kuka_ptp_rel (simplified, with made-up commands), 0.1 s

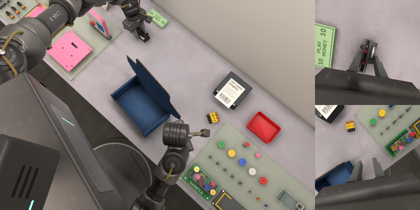R joints 5 -5 -27 116 -26 -114 -116, 405 -76 178, 23 -5 -97, -25 -97 -1, 30. L joints 60 38 -112 38 -38 25 -151, 537 473 16, 6 -22 -97, -96 -26 0, 36. Torso joints 932. Base. Camera 242 -151 1222, 14 22 -97, 84 -55 -1

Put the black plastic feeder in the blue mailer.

L: PTP_REL {A1 0.01, A2 0.01, A3 0.01, A4 0.05, A5 -0.01, A6 -0.04, A7 0.01}
L: GRIP(28.9)
